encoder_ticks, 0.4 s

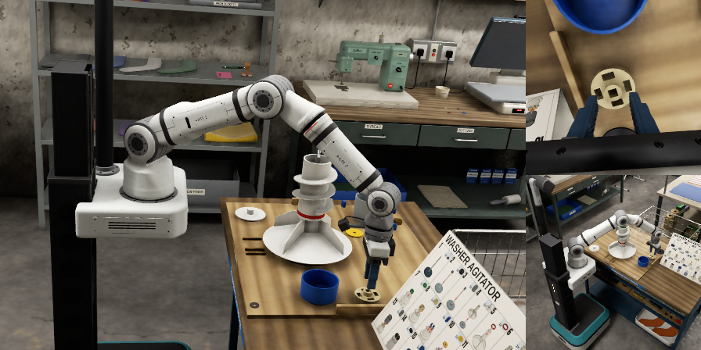R joints 33 57 70 0 53 -25, 623 -368 77, 0 0 -100, 14 99 0, 39. Torso joints 513. Base. Camera 88 -1752 917, 16 91 -37, 99 -13 9
2426,2691,2849,2051,2653,1762,39,513,0,0,2048

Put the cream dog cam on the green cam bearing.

2425,2697,2845,2051,2653,1762,39,513,0,0,2048
